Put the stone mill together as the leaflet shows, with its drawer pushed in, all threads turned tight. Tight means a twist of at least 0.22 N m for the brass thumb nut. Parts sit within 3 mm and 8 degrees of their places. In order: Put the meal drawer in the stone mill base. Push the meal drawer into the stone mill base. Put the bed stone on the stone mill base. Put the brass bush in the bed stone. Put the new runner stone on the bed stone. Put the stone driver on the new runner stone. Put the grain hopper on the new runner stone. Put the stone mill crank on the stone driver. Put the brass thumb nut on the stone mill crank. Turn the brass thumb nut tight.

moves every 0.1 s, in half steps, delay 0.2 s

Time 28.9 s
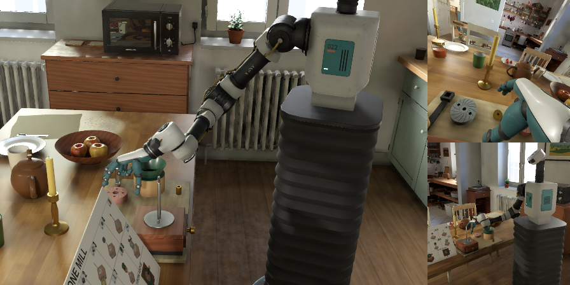C524 R432693582477592468404483520091t515494624i524600626m506600625r490540566l479539560e512644661

hold
hold
hold
hold
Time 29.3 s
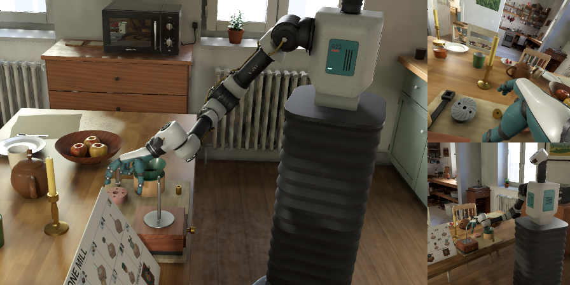C524 R433693583477592468404483520091t515494624i524600626m506600625r490540566l479539560e512644661

hold
hold
R490506483499500498500
R475518466497500495500
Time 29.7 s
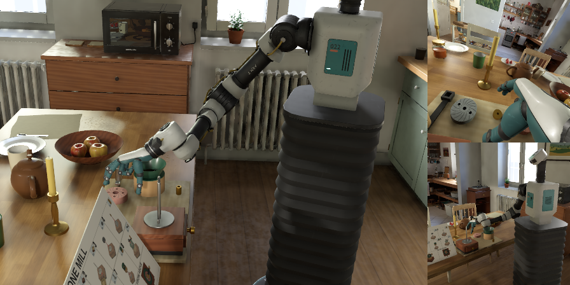C524 R433693583477592468404482520091t515494624i524600626m506600625r490540566l479539560e512644661

R468530451494500490500
R467538443492500486500
R473544439491500485500
R482544443491500485500
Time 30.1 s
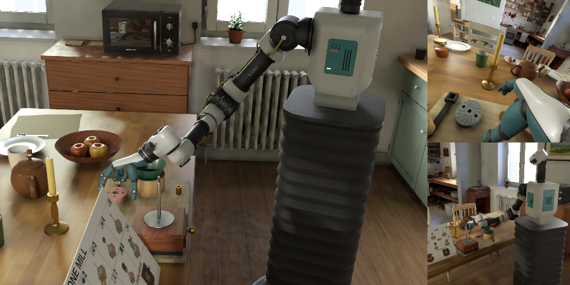C524 R428697576481592465403487520091t515494624i524600626m506600625r490540566l479539560e513647651

R491536454494500490500
R496524467
R500510484499500498500
hold
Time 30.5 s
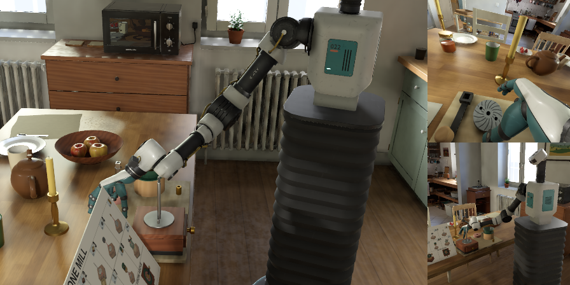C524 R423707564491591459402499520091t515494624i524600626m506600625r490540566l479539560e512647631

R502496503
hold
R503496501
hold
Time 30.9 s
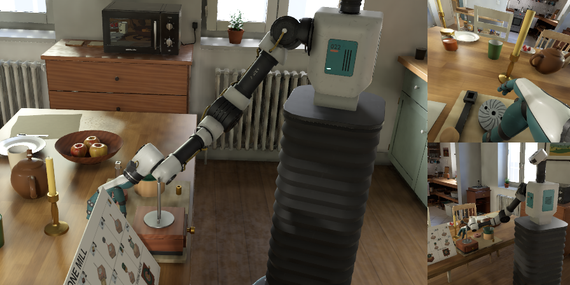C524 R423709562492591459402500520091t515494624i524600626m506600625r490540566l479539560e513646627

R502508499
R501528502498502501500
R501540502
R501544502
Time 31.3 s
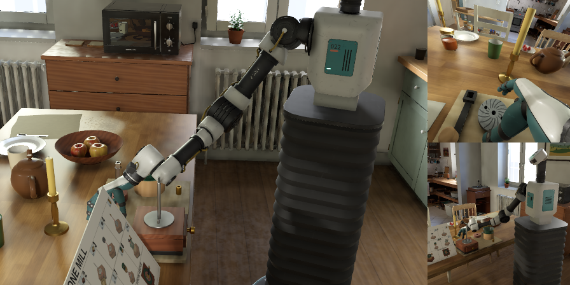C524 R423711562491591459402500521091t515494624i524600626m506600625r490540566l479539560e513646626

R501530502
R504512500
hold
hold
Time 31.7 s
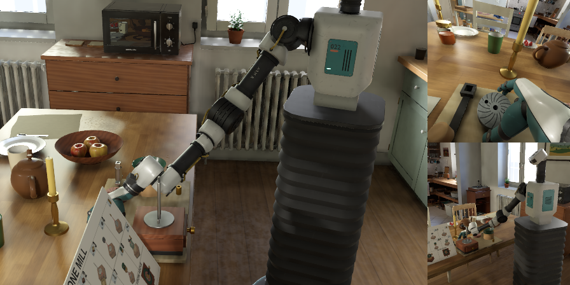C524 R422719562491590458402500521091t515494624i524600626m506600625r490540566l479539560e513644618

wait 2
Rt500506500i500495500m500494500
hold
Rt500506500i500496500
Rt500506500i500496500m500494500
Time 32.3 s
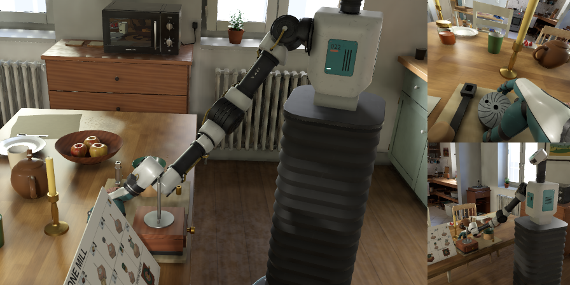C524 R423719562491590458402500521085t515497624i524597626m507598625r490540566l479539560e513644618

Rt500506500i500496500
Rt500501500i500496500m499494500
Ri500501500m499499500
Rt500517500i499493500m499492500r500501499l500500499
Rt501534497i499485500m499485499r500500497l500500497
Rt503546492i499478500m499478498
